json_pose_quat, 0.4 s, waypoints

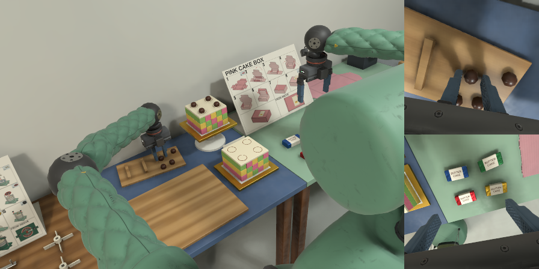R 794 -425 1022, 0 0 -100, 11 -99 0, 110. L 1005 156 809, 0 0 -100, 18 -98 0, 32. Camera -81 269 1642, 79 -22 -58, -35 -93 -12
{"right": {"position": [0.794, -0.425, 1.022], "rotation": [0.000, -0.998, -0.057, 0.000], "gripper": 0.110}, "left": {"position": [1.005, 0.156, 0.809], "rotation": [0.000, -0.996, -0.092, 0.000], "gripper": 0.032}}

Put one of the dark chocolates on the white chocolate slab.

{"right": {"position": [0.795, -0.424, 1.022]}, "left": {"position": [1.004, 0.157, 0.803]}}
